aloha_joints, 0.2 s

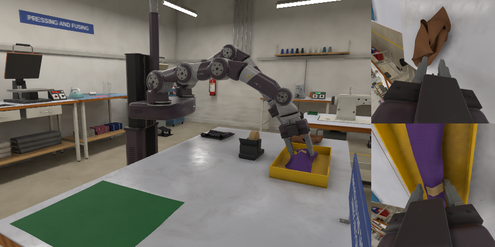R joints 12 76 -5 48 0 41 91, 696 -321 906, 34 -7 -94, -92 20 -34, 56. L joints -12 62 -12 90 -1 4 -89, 666 56 944, 57 -12 -81, -79 17 -58, 30. Torso joints 739. Base. Camera 594 -1331 1195, -33 93 -19, 94 33 0
[-0.216, 1.085, -0.211, 1.563, -0.016, 0.078, -1.548, 0.32, 0.204, 1.324, -0.084, 0.837, -0.002, 0.710, 1.583, 0.59, 0.739, 0.000, 0.000, 0.000]

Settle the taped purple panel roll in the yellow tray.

[-0.216, 1.084, -0.211, 1.565, -0.016, 0.076, -1.548, 0.32, 0.205, 1.176, -0.017, 1.024, -0.003, 0.542, 1.583, 0.59, 0.739, 0.000, 0.000, 0.001]
